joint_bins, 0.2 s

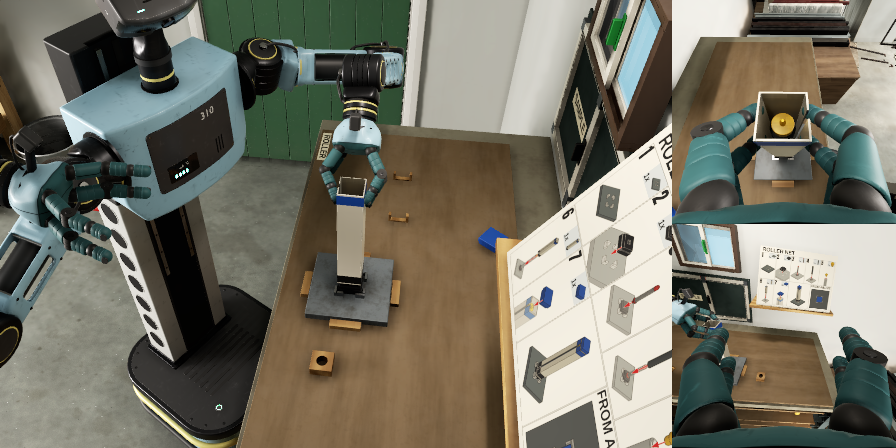R joints 26 60 50 135 -79 89 -81, 352 -298 445, 85 49 -19, 51 -85 12, 112, tips 19 -66 131, 19 66 131, -19 66 131, -19 -66 131. L joints 72 54 -47 126 -91 68 -81, 452 57 263, 39 -67 -63, -87 -50 0, 39, tips 18 26 130, 19 -29 131, -19 -28 131, -19 26 130. Torso joints 629. Base. Camera 919 -571 993, -44 55 -71, 79 62 -1

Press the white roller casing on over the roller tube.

128 128 128 128 128 128 128 255 128 128 128 128 128 128 128 128 128 128 128 128 128 128 128 128 128 128 128 54 128 128 128 128 128 128 128 128 128 128 128 128 128 128 128 128
